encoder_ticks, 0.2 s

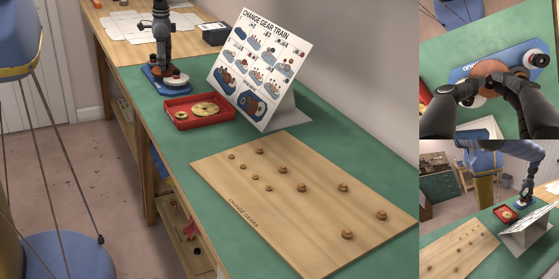R joints 92 0 -108 105 -72 -3 121, 558 205 937, -1 1 -100, 28 96 1, 14, tips 0 -19 176, 15 14 177, -15 21 178. Torso joints 817. Base. Camera 317 -1288 1571, 23 81 -54, 96 -27 1
3092,2045,821,3243,1231,2016,3421,14,0,-19,176,15,14,177,-15,21,178,817,0,0,2048

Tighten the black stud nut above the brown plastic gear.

3103,2041,806,3241,1248,2025,3304,0,0,2,166,15,3,172,-15,1,170,818,0,0,2048
